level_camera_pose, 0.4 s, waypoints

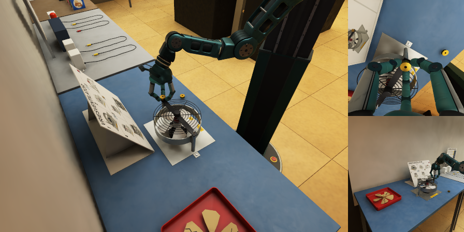R -71 584 678, 0 100 0, 85 0 53, 23, tips 0 -21 153, 18 10 153, -16 9 153. Base. Camera 717, -3 72 69, 100 4 0
R482646420500600500585500553023t500500500i500500500m500500500 B500500500

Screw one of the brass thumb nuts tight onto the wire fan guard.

R482646420500600500508500600033t500497499i502501500m498501499
